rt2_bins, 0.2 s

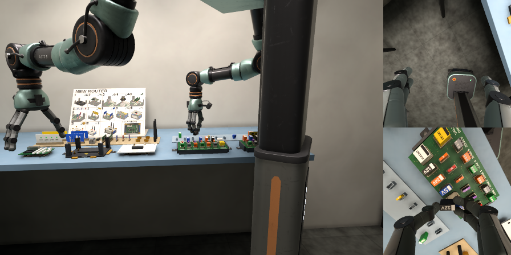R 328 -352 86, 0 0 -100, 3 100 0, 24, tips 0 -21 145, 12 20 146, -12 20 146. L 545 238 155, 0 0 -100, 0 -100 0, 126, tips 0 75 145, 12 -74 147, -12 -74 147. Base. Camera -186 606 334, 48 -85 -21, -87 -49 -1

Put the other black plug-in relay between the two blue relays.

0 129 134 123 129 129 197 238 128 128 128 128 128 128 128 128 128 128 128 128 128 128 128 0 128 128 128 128 128 128 128 128 128 128 128 128
